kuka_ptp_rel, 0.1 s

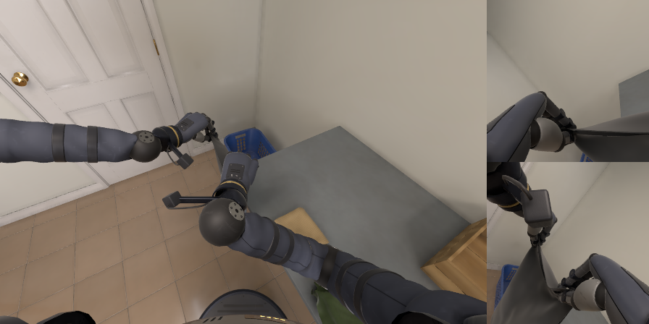R joints 27 -1 -65 126 -43 -110 50, 437 19 302, 49 -8 -87, 86 -14 50, 0, tips 15 39 126, 24 53 126, 4 53 127, -13 47 122, -28 49 110. L joints 103 49 -126 115 -17 -26 115, 582 98 300, 45 -34 -82, -66 49 -57, 0, tips 14 -39 125, 20 -51 126, 4 -50 126, -12 -47 122, -28 -49 109. Torso joints 805. Base. Head 0 50. Camera 127 1 712, 64 0 -77, 0 -100 0

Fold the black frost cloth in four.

R: PTP_REL {A1 -0.30, A2 1.55, A3 1.31, A4 0.56, A5 1.17, A6 1.22, A7 0.08}
L: PTP_REL {A1 -1.10, A2 -2.00, A3 0.74, A4 -1.39, A5 0.39, A6 -0.72, A7 0.11}
